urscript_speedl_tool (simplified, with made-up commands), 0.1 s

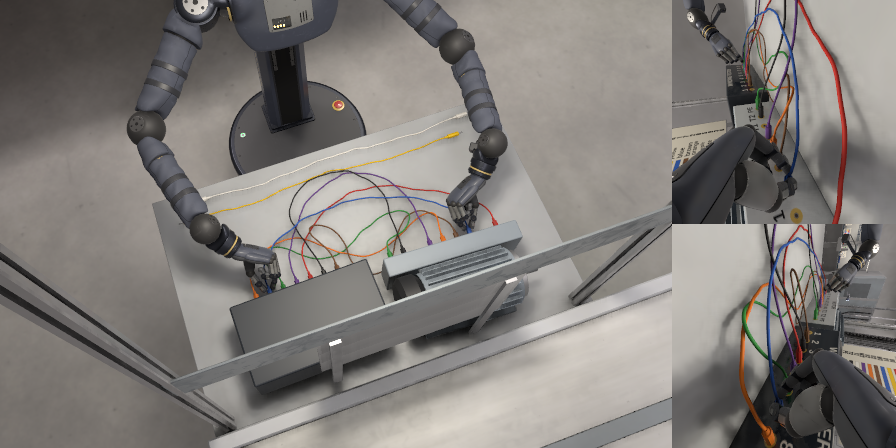R -194 1632 497, 23 64 -73, 94 6 34, 0, tips 17 35 124, 17 57 125, 6 44 71, -10 41 62, -22 39 57. L 314 1633 659, 26 64 -72, 95 -5 30, 0, tips 16 -37 124, 18 -56 125, 6 -43 67, -10 -40 60, -21 -39 54. Base. Camera 1688, -1 93 38, 100 2 0

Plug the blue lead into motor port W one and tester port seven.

right: speedl(in_tool([-0.023, -0.005, -0.084, 0.00, 0.00, 0.00]), a=5)
right: rq_move(243)
right: set_thumb([-0.010, -0.006, 0.000])
right: set_index([-0.010, 0.007, 0.001])
right: set_middle([0.000, 0.000, 0.000])
right: set_ring([0.000, 0.000, 0.000])
right: set_little([0.000, 0.000, 0.000])
left: speedl(in_tool([-0.035, 0.006, -0.083, 0.00, 0.00, 0.00]), a=5)
left: rq_move(232)
left: set_thumb([-0.006, 0.017, -0.002])
left: set_index([-0.012, -0.014, -0.002])
left: set_middle([0.000, 0.000, 0.000])
left: set_ring([0.000, 0.000, 0.000])
left: set_little([0.000, 0.000, 0.000])
set_base([0.000, 0.000, 0.00])
